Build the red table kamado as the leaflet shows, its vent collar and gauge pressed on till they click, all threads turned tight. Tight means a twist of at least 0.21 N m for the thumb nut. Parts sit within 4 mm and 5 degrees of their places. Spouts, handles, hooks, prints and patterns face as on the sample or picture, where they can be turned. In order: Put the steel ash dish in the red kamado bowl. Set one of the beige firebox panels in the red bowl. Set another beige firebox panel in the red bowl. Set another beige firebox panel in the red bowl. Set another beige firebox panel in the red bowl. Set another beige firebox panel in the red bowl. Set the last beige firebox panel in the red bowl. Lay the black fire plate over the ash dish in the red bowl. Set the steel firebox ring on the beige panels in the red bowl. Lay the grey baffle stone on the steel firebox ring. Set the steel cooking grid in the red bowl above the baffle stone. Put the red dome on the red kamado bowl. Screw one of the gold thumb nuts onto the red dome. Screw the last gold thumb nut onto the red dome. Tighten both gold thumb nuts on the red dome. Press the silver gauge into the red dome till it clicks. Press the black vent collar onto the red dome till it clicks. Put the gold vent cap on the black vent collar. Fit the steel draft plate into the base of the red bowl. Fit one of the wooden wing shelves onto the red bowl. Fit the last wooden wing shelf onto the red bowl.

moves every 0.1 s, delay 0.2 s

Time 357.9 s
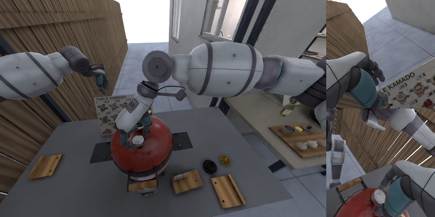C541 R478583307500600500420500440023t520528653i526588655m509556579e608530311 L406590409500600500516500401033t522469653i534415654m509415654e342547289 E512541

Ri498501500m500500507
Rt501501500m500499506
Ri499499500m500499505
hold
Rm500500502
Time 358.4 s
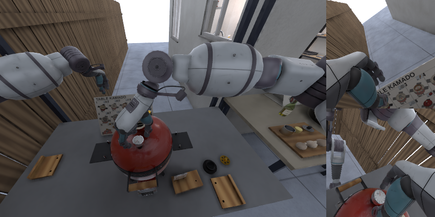C541 R478583307500600500420500440033t521521653i522594655m509555590e608530311 L406591409500600500516500401033t522469653i534415654m509415654e342547289 E512541

L500500500
R500498500
R500492500e500492499
R502485499t500498500i500502500e502488498
R513482494t500494500i500506500e512489492
R526484489t500491500i500509500e524494485
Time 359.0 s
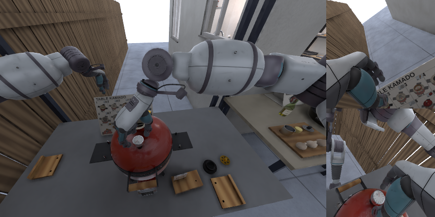C541 R478581307500600500420500440032t522522653i522594655m509554593e608529310 L407591409500600500516500401033t522469653i534415654m509415654e342547289 E512541

R538489485t500490500i500510500e536498477
R547499482i500506500e542504471
R550508484e543511468
R549515489e542514466
R545523496e537517467
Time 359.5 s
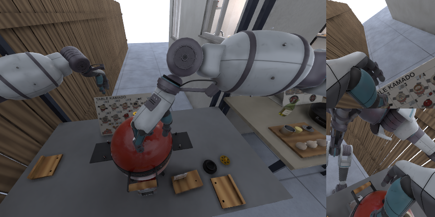C541 R496576300500600501420500440049t522511653i522606655m509554593e622526301 L406591409500600500516500401033t522469653i534415654m509415654e342547290 E512541

R542529503499499499500e533519469
R540535507e526521472
R537538510e523521474
R534539512e518520477
R532540513e515520480
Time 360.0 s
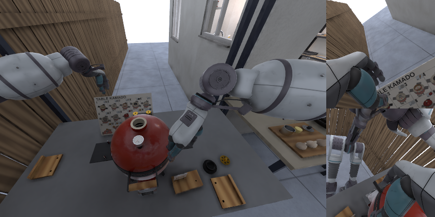C541 R519590299500600500420499440050t522510653i522606655m509554593e642536282 L406591409500600500516500401033t522469653i534415654m509415654e342547290 E512541

R530540514e512518482
R530540514e511517483
R531539515501499499500e510515483
R531541514e508516485
R531540514e507514486
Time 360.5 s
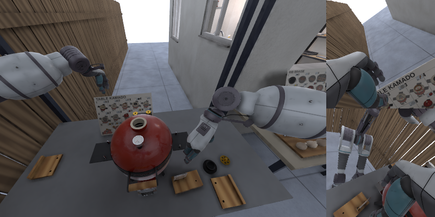C541 R537612306500600499420499440050t522510653i522606655m509554593e650546271 L406590409500600500516500401033t522469653i534415654m509415654e342547289 E512541

R530541513e506514487
R530540514e504513489
R530539514e503512491
R531540514e502513493
R531539514e501513494
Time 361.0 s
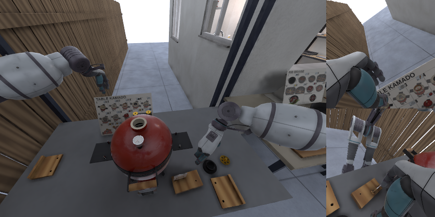C541 R553634314500600499421499439050t522510653i522606655m509554593e653555263 L406591409500600500516500401033t522469653i534415654m509415654e342547290 E512541

R528536513e500512496
R524532511e499510498
R518524508
R512516505
R506507503
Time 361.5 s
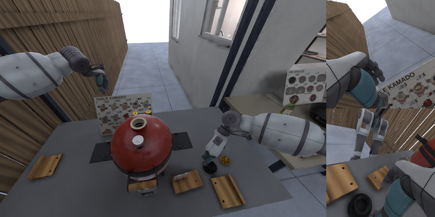C541 R568654320500600499421499439050t522510653i522606655m509554593e653562260 L406590409500600500516500401033t522469653i534415654m509415654e342547289 E512541

R501502501
hold
R500500500500499500500
R500500500
hold
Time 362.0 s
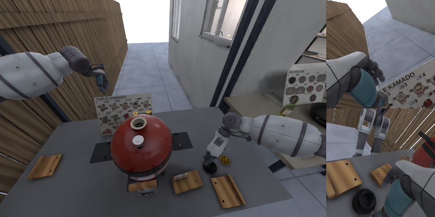C541 R571657321500600500421500439050t522510653i522606655m509554593e653563260 L406590409500600500516500401033t522469653i534415654m509415654e342547289 E512541

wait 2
R503505496
R505510493
R506516491
R506518492
R504519494e500504498
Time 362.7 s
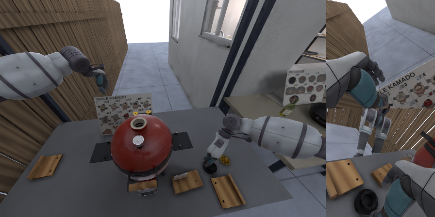C541 R572659319500600500421500438050t522510653i522606655m509554593e654564259 L407591409500600500516500401033t522469653i534415654m509415654e342547289 E512541

R501517498
R500514500
R500513500
R500507500
hold
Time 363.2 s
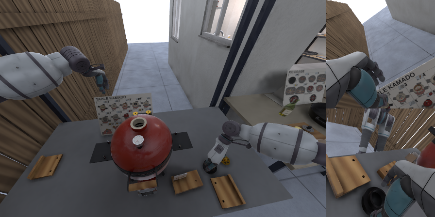C541 R573668317500600500421500438050t522510653i522606655m509554593e653567258 L406590409500600500516500401033t522469653i534415654m509415654e342547289 E512541

hold
Rt500504500i500498500
R500501500t500507500i500495500
Rt500507500
Rt500505500i500495500
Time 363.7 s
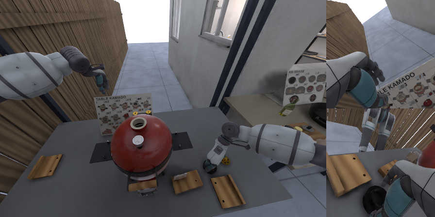C541 R573670317500600500421500438047t521512653i522605655m509554593e653568258 L406590409500600500516500401033t522469653i534415654m509415654e342547290 E512541

Rt500504500i500495500
Rt500504500i500495500
Ri500495500
Rt500503500i500495500
Rt500503500i500495500
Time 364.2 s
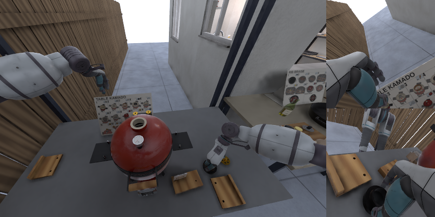C541 R573670317500600500421500438035t521520653i522597655m509554593e653568258 L406590409500600500516500401033t522469653i534415654m509415654e342547290 E512541

Rt500504500i499500500
Rt501507500i501492499m500500499
Rt501515498i502483497m500499496
Rt502522496i504476495
Rm500500496
Rt502524495i504475495m500500496
Rm500500496
Rm500500496
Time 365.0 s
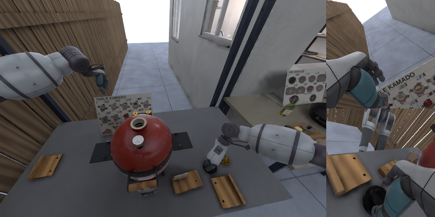C541 R573670317500600500421500438030t522523653i522593654m509554589e653568258 L406591409500600500516500401033t522469653i534415654m509415654e342547289 E512541

R500498500
R500491500m500500496
R499482500
R495470499m500500497
R490460497m500501498e505483498
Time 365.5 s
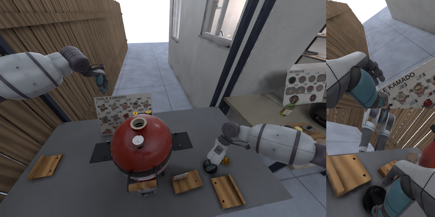C541 R573669317500600500421500438030t522523653i523592655m509554583e653568258 L406591409500600500516500401033t522469653i534415654m509415654e342547289 E512541

R483454496e504480501
R477453494m500502498e502482503
R474454493e501485505
R474453494e500484507
R475454494e498484509
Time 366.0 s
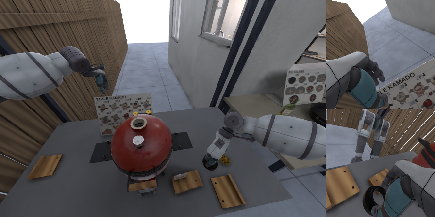C541 R566648315500600500421500438030t522523653i523592655m509555579e655560257 L406591409500600500516500401033t522469653i534415654m509415654e342547290 E512541

R475452494e497484509
R475453493e496484510
R474454493e495484512
R474453495e494483514
R475454494e494482514
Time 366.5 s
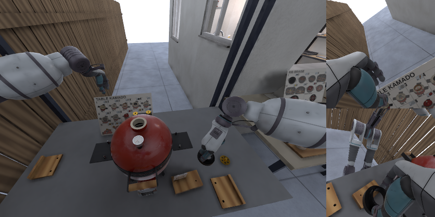C541 R553623312501600500421501438031t522523653i523592655m509556578e654551262 L406591409500600500516500401033t522469653i534415654m509415654e342547290 E512541

R475453494e493481514
R475453494e492481515
R474453494e489479517
R472455495e487479519
R469456498e484478522
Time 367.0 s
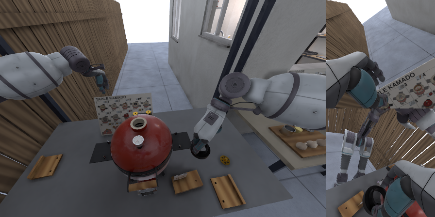C541 R539597309501600500421501438031t522523653i523592655m509556578e651540270 L406590409500600500516500401033t522469653i534415654m509415654e342547289 E512541

R466460500e479480526
R462464504e474481530
R458468508e470480532
R454477512e465485535
R452483516e461488535
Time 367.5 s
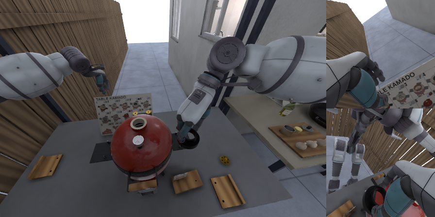C541 R522575309501600500421501438031t522523653i523592655m509556578e640529283 L406591409500600500516500401033t522469653i534415654m509415654e342547290 E512541

R452490519e460490533
R452495521e459493531
R452499522e457497530
R453500523e456497527
R457503521e461499522
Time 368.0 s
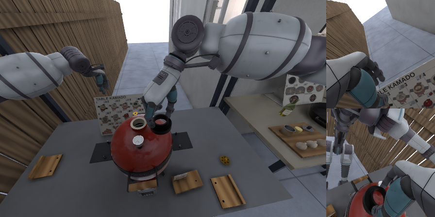C541 R496567318501600499421500438031t522523653i523592655m509556578e619522302 L406591409500600500516500401033t522469653i534415654m509415654e342547290 E512541

R463506517e465501518
R478511510t503524495i502476495e479506511
R493513504e494508504
R501509501e502505500
Re503502499
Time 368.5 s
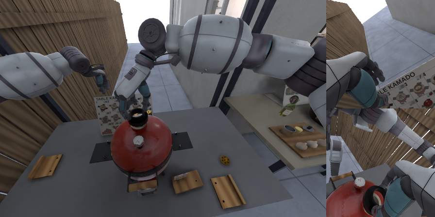C541 R476570328501600499421501438031t522523653i522592655m509556578e599522314 L407591409500600500516500401033t522469653i534415654m509415654e342547289 E512541

hold
hold
hold
hold
R501501501
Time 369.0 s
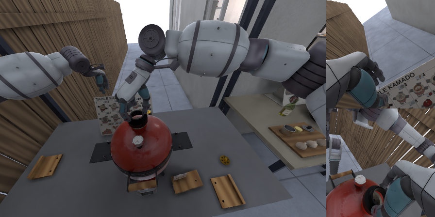C541 R475572328500600500421500439031t523523653i522592655m509556578e599524314 L406590409500600500516500401033t522469653i534415654m509415654e342547290 E512541

R501503500
R500504500
R499504500
R499505500
R500505500
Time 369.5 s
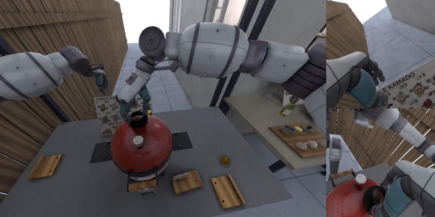C541 R475573328500600500421500438031t523523653i522592655m509556578e599525314 L406590409500600500516500401033t522469653i534415654m509415654e342547289 E512541

R500505500t500524495
R500504500
R500504500
R500504500
R500505500e500500500
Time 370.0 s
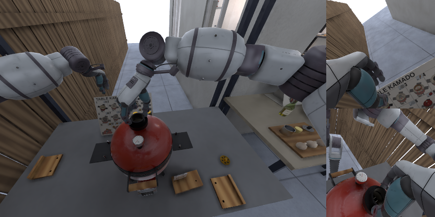C541 R475576328501600500421500438031t522523653i522592655m509556578e599526314 L406591409500600500516500401033t522469653i534415654m509415654e342547289 E512541

R500505500e500499500
R500503500
R500499500
hold
hold
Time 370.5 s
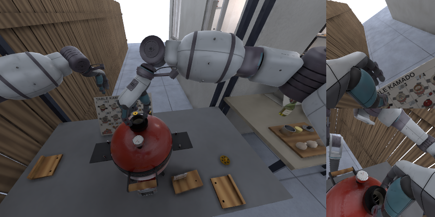C541 R475578328500600500421500438031t522523653i522593655m509556578e599527315 L406590409500600500516500401033t522469653i534415654m509415654e342547290 E512541

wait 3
R500500501
R500502501t501525494i504474494
R500505500
R500507500
R500509501
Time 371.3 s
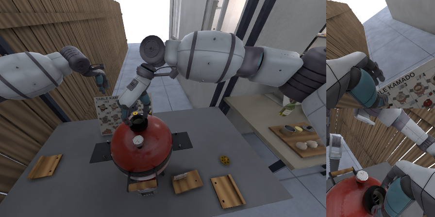C541 R475578328500600500421500438031t522523653i522593655m509556578e599527315 L406590409500600500516500401033t522469653i534415654m509415654e342547290 E512541

R500509501
hold
hold
R500506501
R500503501
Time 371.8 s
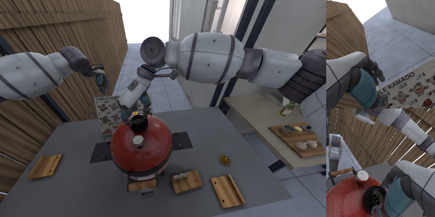C541 R475579328500600500421500439031t522523653i522592654m509556578e600528315 L406590409500600500516500401033t522469653i534415654m509415654e342547290 E512541

R500500501
R500498501
hold
hold
hold
R500498501
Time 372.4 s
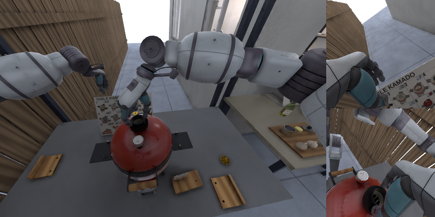C541 R475579328500600500421500438031t522523653i522592655m509556578e600528315 L406590409500600500516500401033t522469653i534415654m509415654e342547289 E512541

R500499501t501520497i503480496
Rt500507499i501493499
Rt500499500i500501500
hold
Rt500499500
Rt500499500i499500500
Rt500497500i500502500
Rt500494500i500506500m500499504
Rt499493500i500509500m500499507
Ri499505500m500500507
Ri500502500m500500508
Ri500499500m500500507
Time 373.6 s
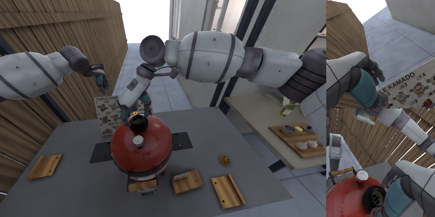C541 R475578328500600500421500438042t522516653i522601655m509555582e599528315 L406590409500600500516500401033t522469653i534415654m509415654e342547289 E512541

Rm500499506
hold
hold
hold
R500498500
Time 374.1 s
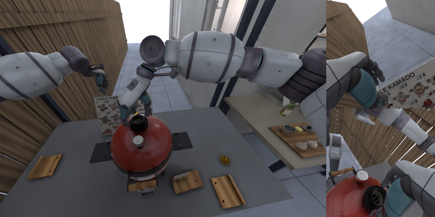C541 R475578328500600500421500438045t521513653i521602655m509554593e599528315 L406590409500600500516500401033t522469653i534415654m509415654e342547289 E512541

R500492500
R500485498t500502500i500499500e500490499
R502483489500499500500t500506500i500495500e503487497
R503485478500498500500e506490496
R505491467500497500500t500505500i500495500e509494495
R506498461500496500500e511496494
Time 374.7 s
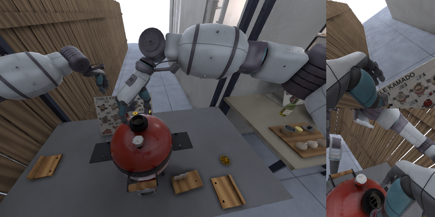C541 R476573326500600500422500438042t521515653i521601655m509554593e600524314 L406590409500600500516500401033t522469653i534415654m509415654e342547289 E512541

R506502465500496500500t500510499i501489499m500500498e509499495
R504506472499497500500t500501500i500499500m500500501e507502497
R502513483m500500501
R501517494
R500519500
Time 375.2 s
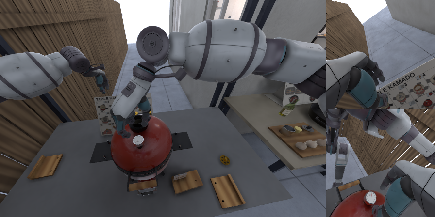C541 R478572309500600501425501433028t521524653i522591654m509554592e605522312 L406590409500600500516500401033t522469653i534415654m509415654e342547290 E512541

R500519500
R500517499e499508501
R500514500e500504500
R500508500
R500503500
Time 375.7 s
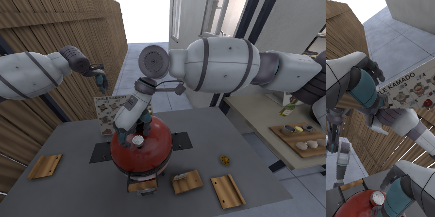C541 R478581307500600500426500433033t522521653i521595655m509554593e605528312 L406590409500600500516500401033t522469653i534415654m509415654e342547289 E512541

hold
hold
Rt500502500i500498500
Rt500505500i501495500
R500499500i501494500
Rt500504500i501494500
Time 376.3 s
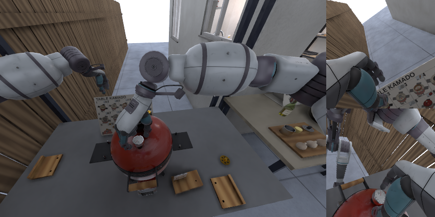C541 R478584307500600500426500433032t522522653i522594655m509554593e605529312 L406591409500600500516500401033t522469653i534415654m509415654e342547290 E512541

Rt500504500i500494500
Ri500495500
Rt499503500i500495500
Rt500504500i500499500
Rt500504500
Rt501509498i502488497m500500498
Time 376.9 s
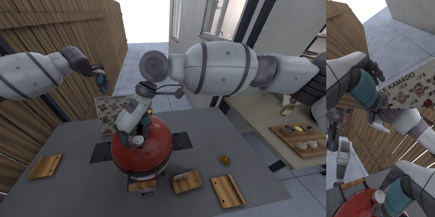C541 R478584307500600500426500433021t521528653i522585655m509554593e605529312 L406591409500600500516500401033t522469653i534415654m509415654e342547290 E512541

Rt502519495i504477494m500499496
Rt502528492i505469490
Rm500500496
Rt502528492m500500496
Rm500500496
Rm500500496
hold
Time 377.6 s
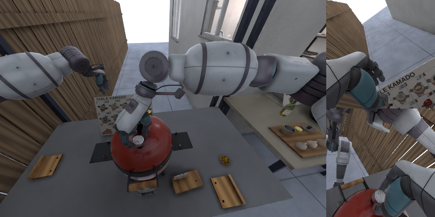C541 R478584307500600500426500433018t522530653i523583655m509554587e605529312 L407591409500600500516500401033t522469653i534415654m509415654e342547290 E512541

Rm500500496
hold
R500501500500502500500m500500497
R500501500500504500500m500501498
R501500500500506500500
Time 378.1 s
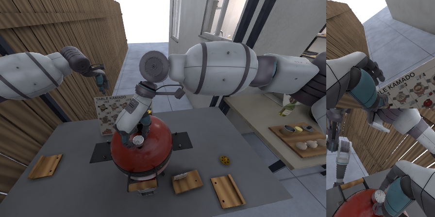C541 R478584307500600500426500433018t522530653i523583655m509554581e605529312 L406591409500600500516500401033t522469653i534415654m509415654e342547290 E512541

R500500501500506500500
R500500501500505500500
R500500501500505500500
hold
Rt506528492m500501499
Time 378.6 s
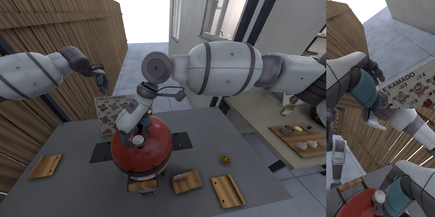C541 R478584307501600500420500440018t519531653i523583655m509555579e607527311 L406591409500600500516500401033t522469653i534415654m509415654e342547290 E512541

hold
hold
R500501501501502500500
R500501500501505500500
R500500500500507500500
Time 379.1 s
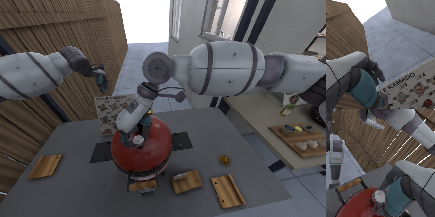C541 R478584307501600500418500442019t520530653i523583655m509556579e608527310 L406591409500600500516500401033t522469653i534415654m509415654e342547290 E512541

R501500501500507500500
R500500501500507500500e506493496
R500500501500506500500
R500500501500504500500t507529492
hold
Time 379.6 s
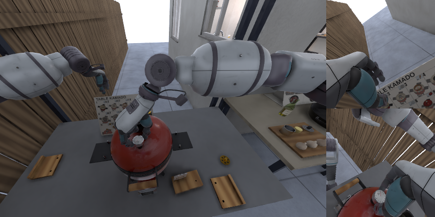C541 R478584307501600500413501451019t519530653i523583655m509556579e610525309 L406591409500600500516500401033t522469653i534415654m509415654e342547290 E512541

hold
Rt506522495i503478494
Rt501508499i501492499
Rt499500500i500501500
Rt499500500
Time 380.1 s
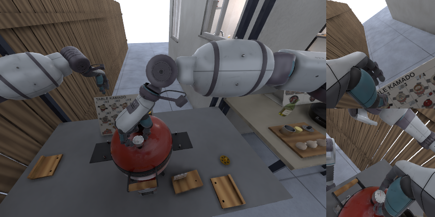C541 R478584307501600500411501454019t520530653i523583655m509556579e610524308 L406591409500600500516500401033t522469653i534415654m509415654e342547290 E512541

Rt499500500
Rt500499500i500500499
Rt500497500i500502500
Rt500494500i499507500m500499504
Rt501495500i499507500m500498508
Rt501497500i499504500m500498509
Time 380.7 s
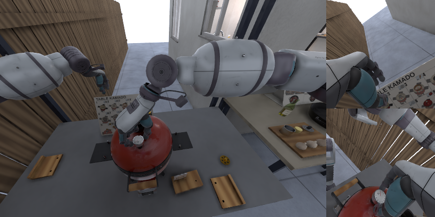C541 R478584307501600500411501454024t519527653i523587655m509556579e611524308 L407591409500600500516500401033t522469653i534415654m509415654e342547290 E512541

Rt502500500m500500509
hold
Rm500501504
hold
hold
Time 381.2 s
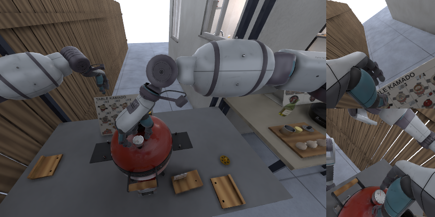C541 R478584307501600500411501454030t521523653i522592655m509554591e611524308 L407591409500600500516500401033t522469653i534415654m509415654e342547290 E512541

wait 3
Rt500504500i500496500
R501500500t500505500i501495500
Rt500505500i501495500
Rt500505500i501495500
Rt500504500i500495500
Rt500500499i500499500
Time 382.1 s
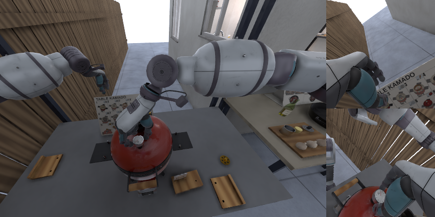C541 R478584307501600500411501454022t522528653i523587655m509555592e611524308 L406591409500600500516500401033t522469653i534415654m509415654e342547290 E512541

Rt500510498i501490498m500500499
Rt501521494i503479494m500499496
Rt503529492i505472491
Rm500500496
Rt503528492i505472491m500500496
Rm500500496
R500500499i503472491m500500496
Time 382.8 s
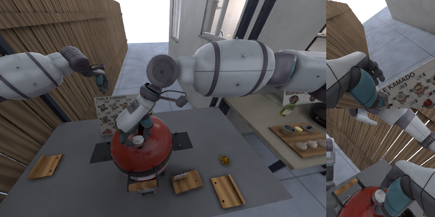C541 R478584307501600500411501454017t522532653i524585655m509554588e611524308 L406591409500600500516500401033t522469653i534415654m509415654e342547289 E512541

hold
R500500499500499500500m500500496
R500500500500497500500
R500500500500495500500
R500500500500494500500m500501498
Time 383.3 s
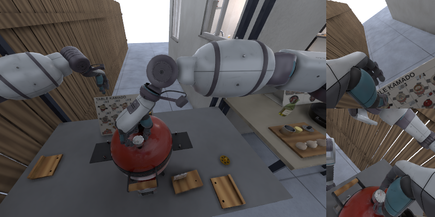C541 R478584307501600500411501454017t521531653i523584654m509554582e611524308 L406591409500600500516500401033t522469653i534415654m509415654e342547290 E512541

R500500500500494500500
R500500500500495500500e495502503
R500500500500496500500e497500502
Re499500501
hold
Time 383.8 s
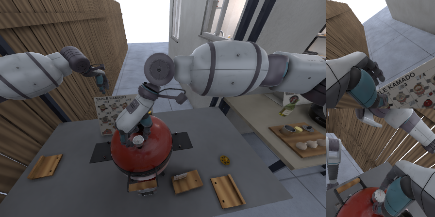C541 R478584307501600500416501446018t523531653i523584654m509555579e609526309 L406591409500600500516500401033t522469653i534415654m509415654e342547289 E512541

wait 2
Rt500515497i502485497
Rt501500500i500499500
Rt500499500i500501500
hold
Rt500499500
Ri500501500
